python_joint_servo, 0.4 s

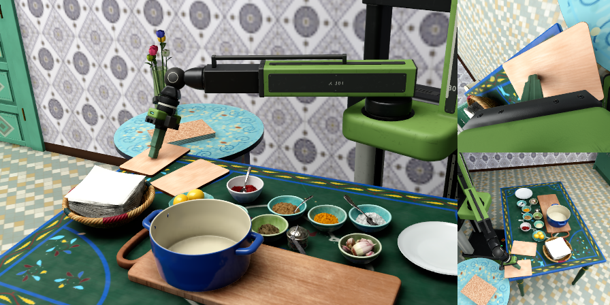R joints 55 155 25 -74 32, 556 -555 25, 49 0 -87, -87 1 -49, 0. Torso joints 547. Camera 1572 763 800, -65 -63 -43, -68 74 -5
arm.servo_j([0.968, 0.155, 0.428, -1.290, 0.550])
arm.gripper.move(0.000)
torso.move(0.547)

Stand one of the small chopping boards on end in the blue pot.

arm.servo_j([1.043, 0.140, 0.461, -1.314, 0.475])
